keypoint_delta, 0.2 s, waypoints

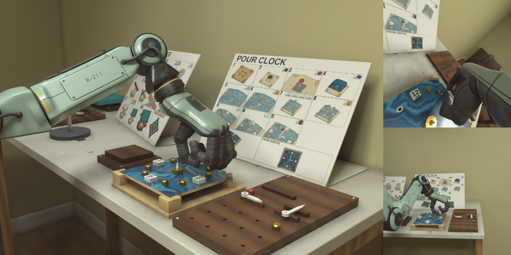R 25 288 790, -2 100 1, 91 3 -42, 7, tips 22 37 129, 24 75 130, 8 52 89, -13 48 79. Camera 1164, 0 24 97, 100 0 0

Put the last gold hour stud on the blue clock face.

R526505456505501498505500498t500500500i500500500m500501500r500501499
